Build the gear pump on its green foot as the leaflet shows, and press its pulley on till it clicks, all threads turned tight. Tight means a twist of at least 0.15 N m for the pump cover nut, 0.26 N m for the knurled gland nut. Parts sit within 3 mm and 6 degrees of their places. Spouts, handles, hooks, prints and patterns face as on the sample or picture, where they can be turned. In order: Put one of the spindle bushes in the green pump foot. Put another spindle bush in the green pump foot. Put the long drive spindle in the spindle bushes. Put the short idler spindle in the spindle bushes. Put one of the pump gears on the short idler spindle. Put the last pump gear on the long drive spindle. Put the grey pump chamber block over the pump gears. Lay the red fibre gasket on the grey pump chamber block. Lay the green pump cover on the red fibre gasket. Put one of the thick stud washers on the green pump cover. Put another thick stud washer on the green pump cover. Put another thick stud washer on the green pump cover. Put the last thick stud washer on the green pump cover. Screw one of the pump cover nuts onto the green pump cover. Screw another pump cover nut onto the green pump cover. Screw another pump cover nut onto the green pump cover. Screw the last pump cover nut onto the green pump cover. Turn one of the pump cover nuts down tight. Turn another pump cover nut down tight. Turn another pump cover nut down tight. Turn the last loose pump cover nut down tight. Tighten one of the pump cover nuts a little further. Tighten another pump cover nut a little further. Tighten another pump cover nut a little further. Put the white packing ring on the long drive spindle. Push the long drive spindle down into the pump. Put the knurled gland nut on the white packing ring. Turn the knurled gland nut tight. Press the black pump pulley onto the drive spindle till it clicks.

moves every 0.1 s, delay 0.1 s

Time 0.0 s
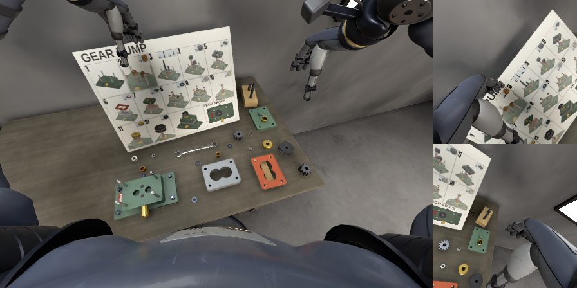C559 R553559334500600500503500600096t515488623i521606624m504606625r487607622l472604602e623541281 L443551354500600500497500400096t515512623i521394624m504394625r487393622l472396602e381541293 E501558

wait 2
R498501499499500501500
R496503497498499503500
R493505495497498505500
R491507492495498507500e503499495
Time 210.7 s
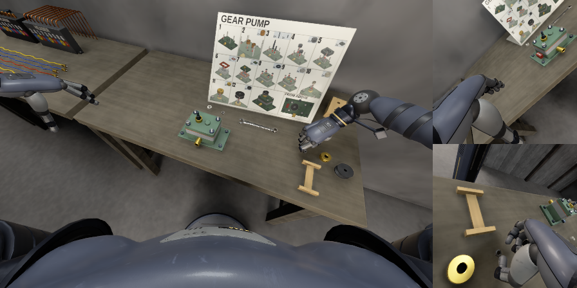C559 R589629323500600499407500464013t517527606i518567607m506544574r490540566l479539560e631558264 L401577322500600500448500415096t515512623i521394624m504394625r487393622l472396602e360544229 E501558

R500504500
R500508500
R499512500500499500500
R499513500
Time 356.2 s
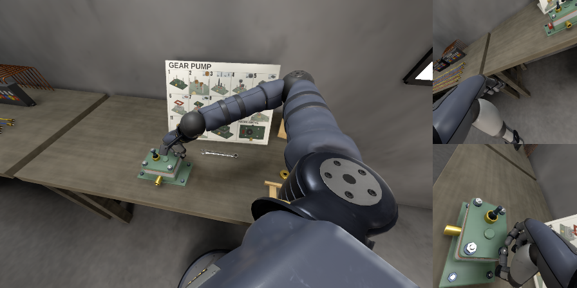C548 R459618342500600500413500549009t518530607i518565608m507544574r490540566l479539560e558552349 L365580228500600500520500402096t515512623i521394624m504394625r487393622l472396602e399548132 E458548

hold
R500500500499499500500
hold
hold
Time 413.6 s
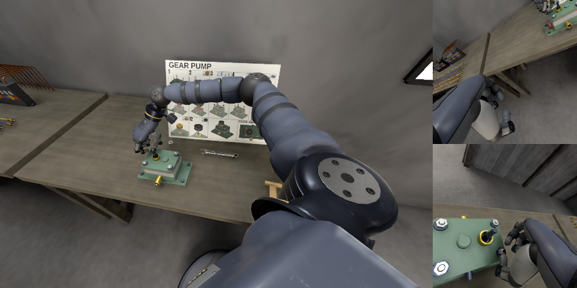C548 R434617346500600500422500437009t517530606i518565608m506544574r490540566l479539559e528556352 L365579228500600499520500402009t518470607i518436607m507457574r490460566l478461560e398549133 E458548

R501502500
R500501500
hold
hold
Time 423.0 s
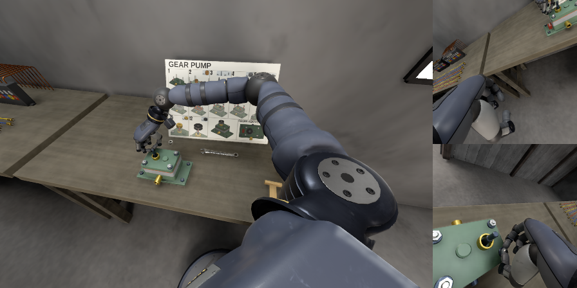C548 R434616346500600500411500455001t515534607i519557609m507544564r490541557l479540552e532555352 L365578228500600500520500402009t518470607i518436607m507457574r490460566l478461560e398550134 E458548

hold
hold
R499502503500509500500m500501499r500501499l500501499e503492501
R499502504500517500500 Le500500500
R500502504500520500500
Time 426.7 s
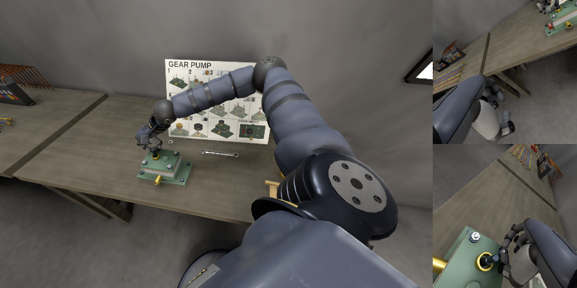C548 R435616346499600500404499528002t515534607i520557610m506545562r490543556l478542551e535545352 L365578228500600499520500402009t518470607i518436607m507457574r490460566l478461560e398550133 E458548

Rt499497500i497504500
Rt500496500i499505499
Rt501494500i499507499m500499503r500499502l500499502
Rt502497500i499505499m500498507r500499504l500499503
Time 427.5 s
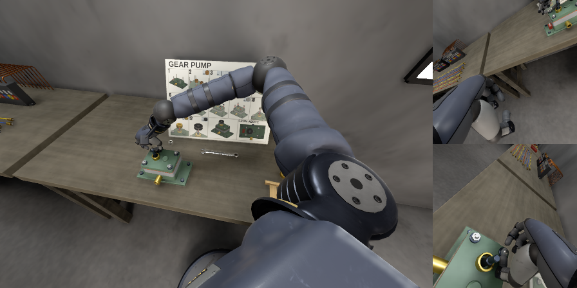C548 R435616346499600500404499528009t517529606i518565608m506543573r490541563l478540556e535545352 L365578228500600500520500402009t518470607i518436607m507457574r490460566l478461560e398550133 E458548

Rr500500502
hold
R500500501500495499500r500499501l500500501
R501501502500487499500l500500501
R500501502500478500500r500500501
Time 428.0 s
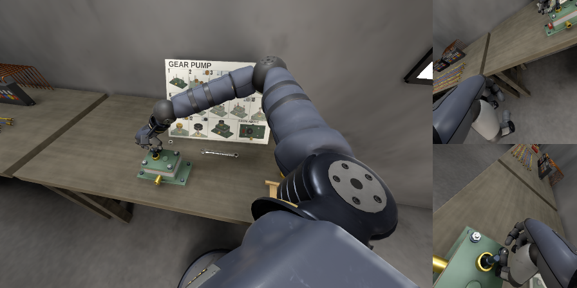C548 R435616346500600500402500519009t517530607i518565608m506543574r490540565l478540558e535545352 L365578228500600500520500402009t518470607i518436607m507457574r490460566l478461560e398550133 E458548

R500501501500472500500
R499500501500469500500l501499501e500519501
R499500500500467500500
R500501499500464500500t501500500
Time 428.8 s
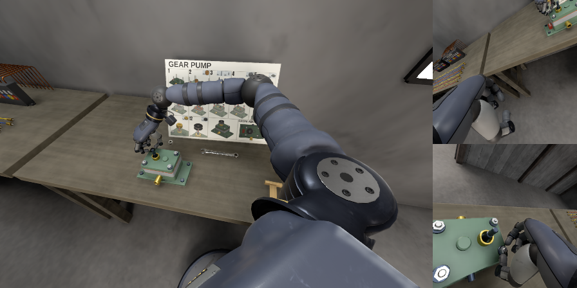C548 R434617346500600500425500433009t518530607i518565608m506543574r490540566l479539560e526559351 L365578228500600499520500402009t518470607i518436607m507457574r490460566l478461560e398550133 E458548

R501500499500486500500
R500499500500495500500
hold
R500500500
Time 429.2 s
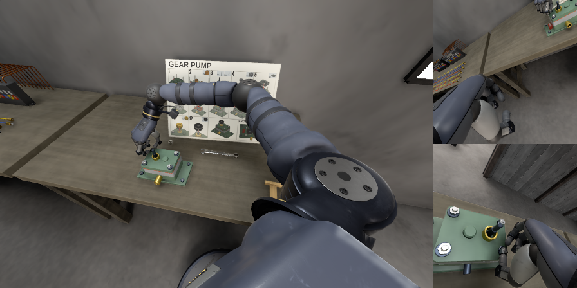C548 R434616346500600500439500421009t518530607i518565608m506543574r490540566l479539560e522560351 L365578228500600499520500402009t518470607i518436607m507457574r490460566l478461560e398550133 E458548

Rt500504500i501496500
Rt500505500i501495500
R501501501500500499500i501495500
Rt500498499i500495500
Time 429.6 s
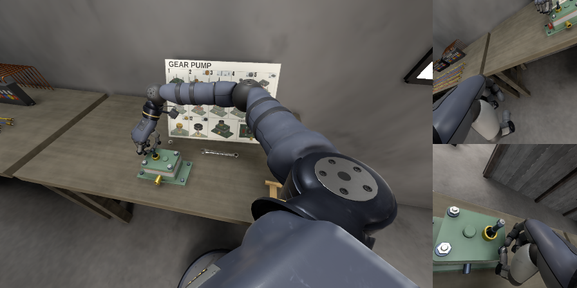C548 R434617346500600500439500421003t518534607i519560608m507543574r490540566l479539560e522560351 L365578228500600499520500402009t518470607i518435607m507457574r490460566l478461560e398550133 E458548

Ri500495500
Ri500495500
Ri501495500
Ri501494499
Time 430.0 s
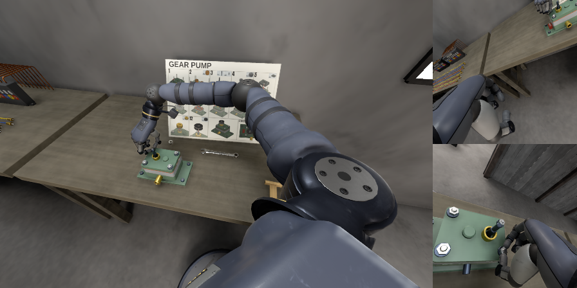C548 R434616346500600500439500421004t518530606i519556609m507543574r490540566l479539560e522559351 L365578228500600500520500402009t518470607i518435607m507457574r490460566l478461560e398550134 E458548

Rt500505499i501495497
Rt501515494i502486491m500500497r500500497l500501498
Rt502523488i504480484l501500497
Rt503524485i505477481m500500497r500500497l501500497
Rt503525484i505475480m500500497r500500497l501500497
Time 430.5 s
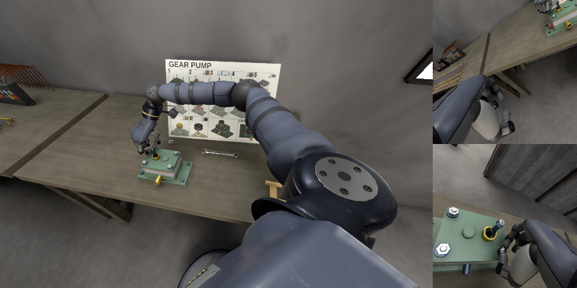C548 R434616346500600500439500421002t518533607i519556609m507543571r490540563l479539557e522559351 L365578228500600500520500402009t518470607i518436607m507457574r490460566l478461560e398550134 E458548

R501502501500501500500m500500497r500500497
R501502502500502500500i506475479m500500497r500500497l500500498
R501502502500504500500m500500497r500500497l500500498
R501502502500506500500
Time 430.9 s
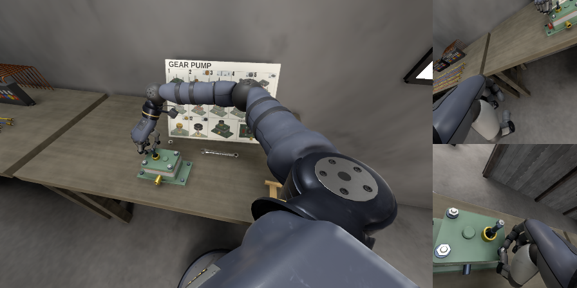C548 R434616346500600500436500423001t517534607i519556610m507544567r490540560l479539554e523559351 L365578228500600500520500402009t518470607i518436607m507457574r490460566l478461560e398550134 E458548

R501502502500510500500t504524483m500500497r500501497l500501498
R501502502500514500500e513496502
R501502502500516500500
R501503502500515500500m500501498r499501499l500501499
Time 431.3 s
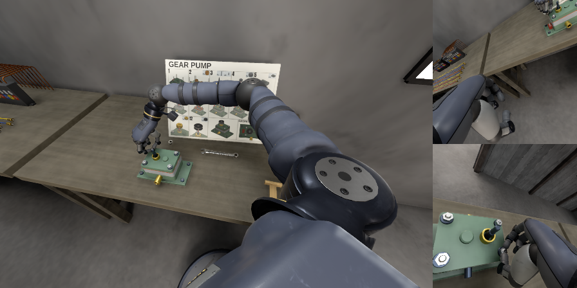C548 R434617346500600500426500433002t516534607i519557610m507544564r490541557l479540552e527558352 L365578228500600500520500402009t518470607i518436607m507457574r490460566l478461560e398549134 E458548

R501503502500510500500
hold
Rm500501500r500502499l500501499
hold
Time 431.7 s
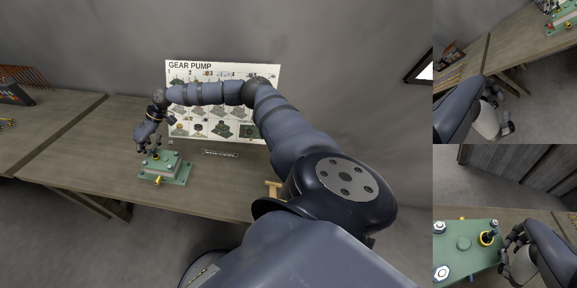C548 R434617346500600500419500442002t515534607i519557610m507545563r490542556l478541551e529558352 L365579228500600500520500402009t518470607i518436607m507457574r490460566l478461560e398550134 E458548

hold
R500503502500505500500
R500503502500510500500e507494501
R501503502500512500500
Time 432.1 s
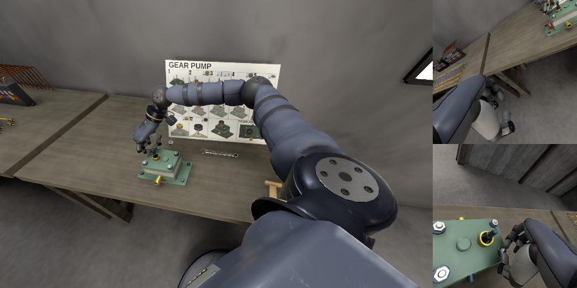C548 R434616346500600500415500447003t515534608i519557610m507545563r490543556l478542550e530556352 L365578228500600500520500402009t518470607i518436607m507457574r490460566l478461560e398550134 E458548

R501503502500511500500
R500503502500508500500
hold
hold
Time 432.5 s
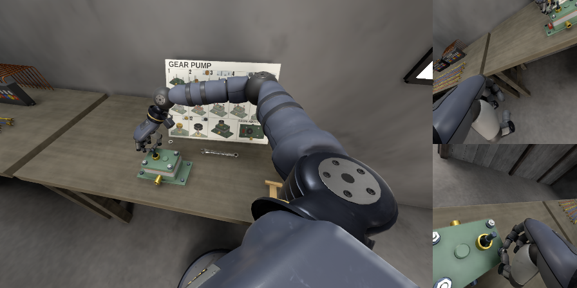C548 R434616346500600500410500456003t515534608i518557610m507545563r490543556l478542550e532555352 L365578228500600500520500402009t518470607i518436607m507457574r490460566l478461560e397550134 E458548

hold
R500501501500500500500
hold
Rt507525481i506474479
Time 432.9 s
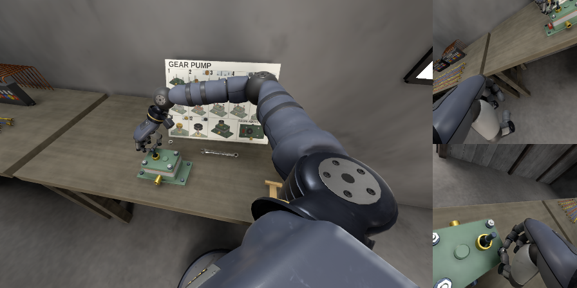C548 R434616346500600500411500455003t515534608i518557610m507545563r490543556l478542550e532555352 L365578228500600500520500402009t518470607i518436607m507457574r490460566l478461560e398550134 E458548

hold
R500500500500500500500
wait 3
Rt505519488i504480486
Rt502506497i501493497
Rt500499500i500501500
Rt500497500i500502500
Rt500496500i499504500
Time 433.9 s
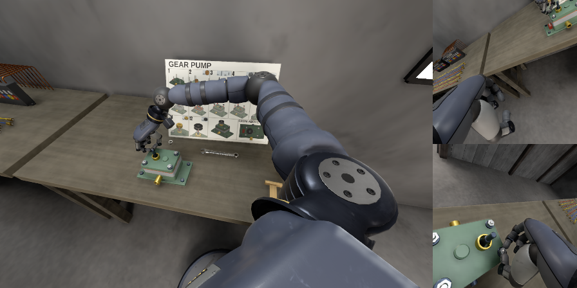C548 R434616346500600500411500455004t515532608i519558610m507545563r490543556l478542550e532555352 L365578228500600500520500402009t518470607i518436607m507457574r490460566l478461560e398550133 E458548

Rt500495500i499506500m500500501
Rt501497499i499507498m500499505r500499502l500499501
Rt502500499i500504498m500500506r500498506l501498505
Rm500500506r500498504l501497505
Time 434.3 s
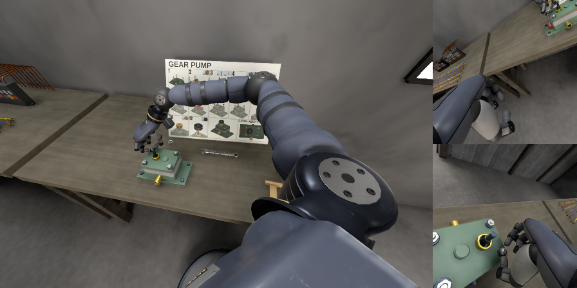C548 R434616346500600500410500455012t516528607i518565609m507545567r490542558l478541552e532555352 L365578228500600499520500402009t518470607i518436607m507457574r490460566l478461560e398550133 E458548

Rm500500505r500498506l501499506
Rt501501500i500499500m500499504r500499505
Rm500499503l500500503
Rr500500502
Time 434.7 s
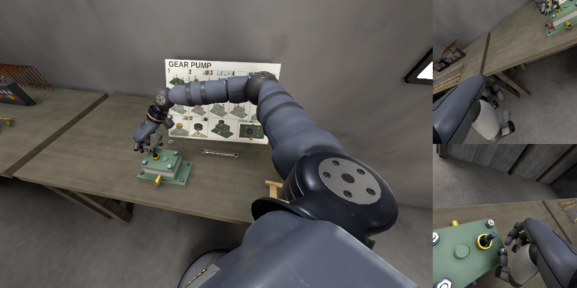C548 R434616346500600500410500455009t517530607i518564608m507544574r490540565l479539559e532555352 L365578228500600499520500402009t518470607i518436607m507457574r490460566l478461560e398550133 E458548

Rm500500501l500500501
Rr500500501
R500500500500498500500
R500502500500489500500
R500503500500480500500
R500502501500476500500
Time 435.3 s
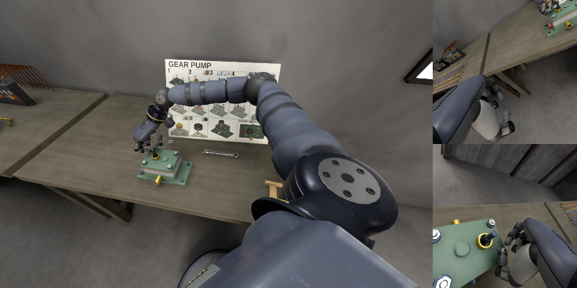C548 R434617346500600500418500442009t517530607i518564608m507544574r490540566l479539559e529557352 L365578228500600500520500402009t518470607i518436607m507457574r490460566l478461560e398550133 E458548

R500501500500477500500
R500500499500486500500
R500500499500495500500
hold
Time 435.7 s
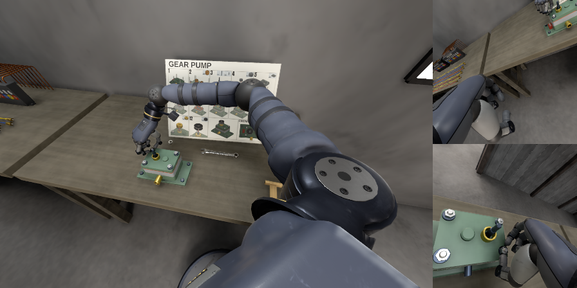C548 R434617346500600500433500426009t517530607i518564608m507544574r490540566l479539559e525559351 L365578228500600499520500402009t518470607i518436607m507457574r490460566l478461560e398550133 E458548

hold
Rt500505500i500494500
hold
R500499500i501494499
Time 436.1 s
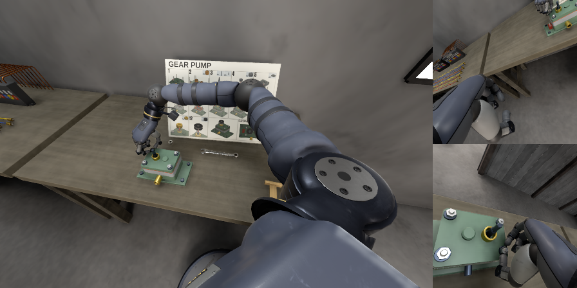C548 R434617346500600500433500426006t517532607i518561609m507544574r490540566l479539559e524559351 L365578228500600499520500402009t518470607i518435607m507457574r490460566l478461560e398550133 E458548

Rt500503499i501494499
Ri501493499
Rt500499499i500499499
R501502501500500499500t501509495i502491494m500499499r500500498l500500499
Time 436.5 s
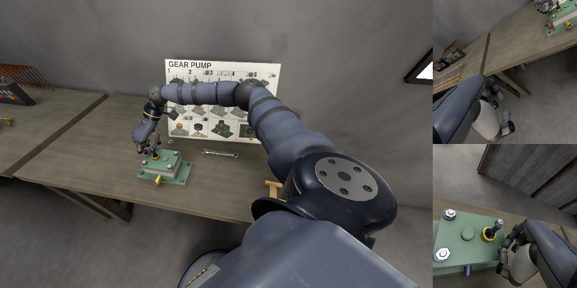C548 R434616346500600500433500426002t517533607i518557609m507544574r490540566l479539559e524559351 L365578228500600500520500402009t518470607i518436607m507457575r490460566l478461560e398550133 E458548

Rt503519489i504482487m500500497r500500497l500500497
Rt503525484i505477482m500500497r500500497l501500497
Rt503524484m500500497r500500497
Ri505476482m500500497r500500497l501501498
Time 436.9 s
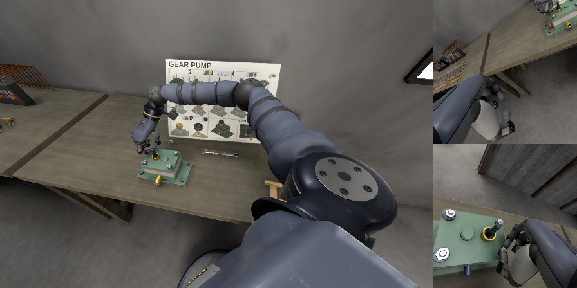C548 R434616346500600500433500426001t517534607i519557608m507544571r490540563l479539557e524559351 L365578228500600500520500402009t518470607i518436607m507457574r490460566l478461560e398550134 E458548

Rm500500497r500500497l500500498
R501501500500501500500m500500497r500500497l500500498
R501501500500502500500m500500497r500501497l500500498
R501502501500504500500
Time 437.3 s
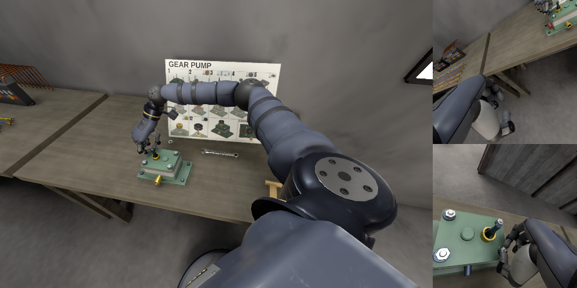C548 R434616346500600500432500427001t517534607i519557609m507544567r490540559l479540554e525559351 L365578228500600500520500402009t518470607i518436607m507457574r490460566l478461560e398550133 E458548

R501502501500507500500m500500497r500501498l500501498e507497501
R501502501500512500500
R501502501500515500500
R501502501500517500500t505524483m500501498r499501499l500501499
